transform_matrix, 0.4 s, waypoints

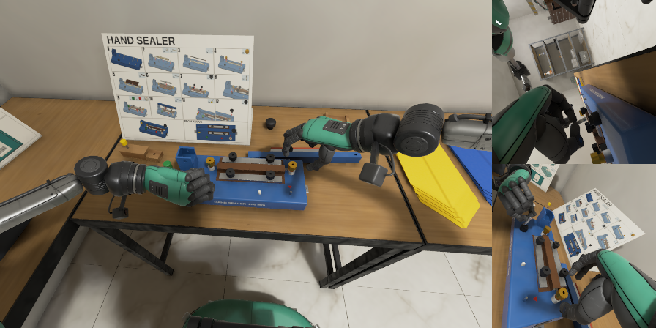R 466 -89 119, 14 22 -97, 53 81 26, 46, tips 15 17 124, 24 77 125, 7 78 125, -10 40 66, -22 40 59. L 414 115 87, 69 -61 -40, 64 76 -7, 0, tips 18 -36 106, 19 -53 108, 6 -44 68, -10 -41 61, -22 -40 55. Base. Head 4 43. Camera 152 6 491, 61 6 -79, 8 -100 -1
right matrix: -0.839 0.526 0.142 0.466 0.544 0.809 0.220 -0.089 0.001 0.262 -0.965 0.119; gripper: 0.046; thumb: 0.015 0.017 0.124; index: 0.024 0.077 0.125; middle: 0.007 0.078 0.125; ring: -0.010 0.040 0.066; little: -0.022 0.040 0.059
left matrix: -0.346 0.640 0.686 0.414 0.205 0.765 -0.611 0.115 -0.916 -0.071 -0.396 0.087; gripper: 0.000; thumb: 0.018 -0.036 0.106; index: 0.019 -0.053 0.108; middle: 0.006 -0.044 0.068; ring: -0.010 -0.041 0.061; little: -0.022 -0.040 0.055
base: 0.000 0.000 0.000
head: 0.077 0.746

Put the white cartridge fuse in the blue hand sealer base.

right matrix: -0.839 0.526 0.141 0.466 0.544 0.810 0.219 -0.089 0.001 0.260 -0.966 0.118; middle: 0.007 0.077 0.125; little: -0.021 0.040 0.059
left matrix: -0.278 0.620 0.733 0.415 0.201 0.784 -0.587 0.116 -0.939 -0.016 -0.342 0.087; thumb: 0.018 -0.039 0.105; index: 0.020 -0.050 0.106; little: -0.021 -0.040 0.055
